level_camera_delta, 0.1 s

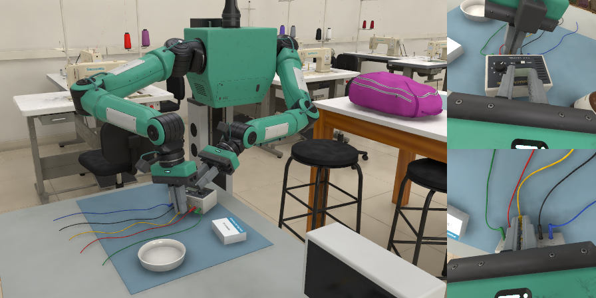R -110 474 935, 15 99 -8, -86 17 48, 5. L -72 440 1017, -60 45 -66, -74 0 67, 22. Camera 499, 0 32 95, 100 0 0

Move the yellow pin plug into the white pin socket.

R499503500510500518496 L503521497504499496500
